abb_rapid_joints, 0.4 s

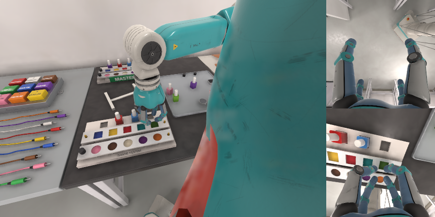R joints 16 54 -48 125 -135 89 50, 283 -283 72, 1 -1 -100, -98 -17 0, 24, tips 0 -19 123, 18 0 123, 0 18 123, -19 0 123. L joints 92 99 -61 105 -64 111 -57, 349 442 527, 0 0 -100, 0 -100 0, 126, tips 0 73 123, 73 0 123, 0 -73 123, -73 0 123. Torso joints 501. Base. Head -60 45. Camera 117 -71 377, 35 -61 -71, -87 -50 0
T_ROB_R: MoveAbsJ [16.1,54.1,-47.9,124.5,-134.8,88.9,49.6], vmax, fine, tool0;
T_ROB_R: g_MoveTo 23.6;
T_ROB_R: Set_thumb [0.0,-18.9,122.8];
T_ROB_R: Set_index [18.4,0.0,123.0];
T_ROB_R: Set_middle [0.0,18.1,123.0];
T_ROB_R: Set_ring [-18.6,0.0,123.0];
T_ROB_L: MoveAbsJ [92.3,99.0,-60.7,104.7,-64.4,111.3,-57.1], vmax, fine, tool0;
T_ROB_L: g_MoveTo 126.1;
T_ROB_L: Set_thumb [0.0,72.7,123.1];
T_ROB_L: Set_index [72.8,0.0,123.1];
T_ROB_L: Set_middle [0.0,-72.8,123.1];
T_ROB_L: Set_ring [-72.8,0.0,123.1];
Set_torso [500.7];
Set_base [0.0,0.0,0.0];
Set_head [-60.0,44.9];

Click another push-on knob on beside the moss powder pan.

T_ROB_R: MoveAbsJ [0.7,70.2,-41.0,129.1,-132.8,74.8,46.0], vmax, fine, tool0;
T_ROB_R: g_MoveTo 23.9;
T_ROB_R: Set_thumb [0.0,-18.5,122.7];
T_ROB_R: Set_index [18.1,0.0,123.2];
T_ROB_R: Set_ring [-18.7,0.0,122.9];
T_ROB_L: MoveAbsJ [92.3,99.0,-60.7,104.7,-64.4,111.4,-57.2], vmax, fine, tool0;
Set_base [0.0,-0.1,0.0];
